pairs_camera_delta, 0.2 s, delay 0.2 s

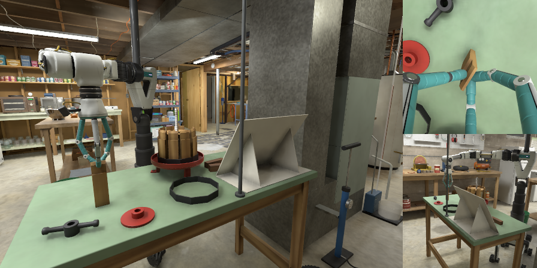R -328 93 626, 1 99 17, -52 -14 84, 3, tips 0 -11 198, 4 4 197, -4 4 197. Base. Camera 342, -1 -98 -18

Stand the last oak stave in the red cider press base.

position x=-1 y=-29 z=-5 grip=+11 thumb thumb_x=+0 thumb_y=+21 thumb_z=-8 index index_x=-16 index_y=-14 index_z=-9 middle middle_x=+16 middle_y=-15 middle_z=-9 | base forward=+0 left=+0 turn_left=+0.0
